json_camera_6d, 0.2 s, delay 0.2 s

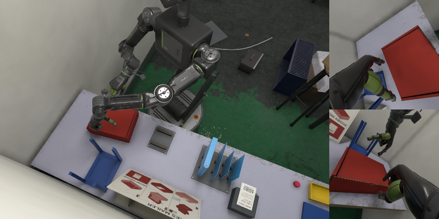R -282 -77 1339, -26 69 67, -58 45 -68, 20, tips 15 22 124, 15 72 126, 7 44 74, -10 40 66, -22 39 59. L -317 87 1210, 37 55 75, 92 -15 -35, 96, tips 15 12 123, 24 -104 125, 7 -106 125, -10 -40 66, -22 -39 60. Base. Camera 1280, 1 -46 -89
{"right": {"position": [-0.282, -0.077, 1.339], "rotation": [0.775, 0.567, -0.280, -0.576, 0.450, -0.683], "gripper": 0.020, "thumb": [0.015, 0.022, 0.124], "index": [0.015, 0.072, 0.126], "middle": [0.007, 0.044, 0.074], "ring": [-0.010, 0.040, 0.066], "little": [-0.022, 0.039, 0.059]}, "left": {"position": [-0.317, 0.087, 1.210], "rotation": [0.077, -0.823, 0.562, 0.924, -0.153, -0.350], "gripper": 0.096, "thumb": [0.015, 0.012, 0.123], "index": [0.024, -0.104, 0.125], "middle": [0.007, -0.106, 0.125], "ring": [-0.010, -0.040, 0.066], "little": [-0.022, -0.039, 0.060]}, "base": [0.000, 0.000, 0.000]}

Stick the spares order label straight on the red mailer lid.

{"right": {"position": [-0.282, -0.077, 1.338], "rotation": [0.775, 0.567, -0.280, -0.576, 0.450, -0.683], "gripper": 0.007, "thumb": [0.015, 0.031, 0.124], "index": [0.016, 0.059, 0.126], "middle": [0.006, 0.044, 0.075], "ring": [-0.010, 0.040, 0.066], "little": [-0.021, 0.039, 0.059]}, "left": {"position": [-0.277, 0.090, 1.150], "rotation": [0.056, -0.846, 0.530, 0.982, -0.049, -0.184], "gripper": 0.063, "thumb": [0.015, -0.010, 0.125], "index": [0.024, -0.086, 0.125], "middle": [0.007, -0.085, 0.125], "ring": [-0.010, -0.040, 0.066], "little": [-0.022, -0.039, 0.060]}, "base": [0.000, 0.000, 0.000]}
